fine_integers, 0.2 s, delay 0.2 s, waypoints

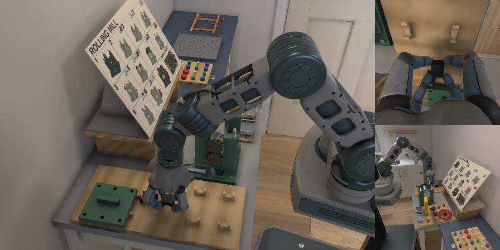R 459 279 52, 10 -8 -99, 51 86 -2, 42, tips 0 -29 157, 32 0 157, 0 32 157, -29 0 157. Base. Camera 156 875 849, 30 -71 -63, -92 -39 0
45869,27932,5198,8066,29187,-754,4168,0,-2902,15692,3163,0,15712,0,3166,15700,-2938,0,15681,0,0,0

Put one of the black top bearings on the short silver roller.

45894,27827,5397,8210,29147,-730,2710,0,-2129,15371,1908,0,15256,100,1966,15200,-1876,0,15233,0,-1,-12
